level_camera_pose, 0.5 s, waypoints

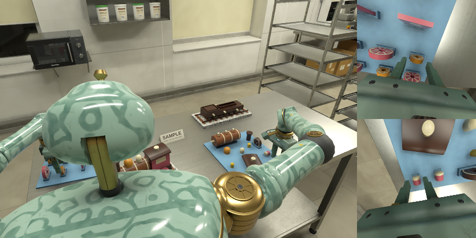R 429 679 778, 1 100 0, -41 1 91, 34. L -512 663 725, 1 100 -1, 27 -1 -96, 51. Base. Camera 719, -1 52 85, 100 1 0
R607670445501600500459501591034 L372666431501600499527499404051 B500500500

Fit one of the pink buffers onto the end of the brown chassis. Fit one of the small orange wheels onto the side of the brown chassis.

R607673445 L372672431500600499527499404051
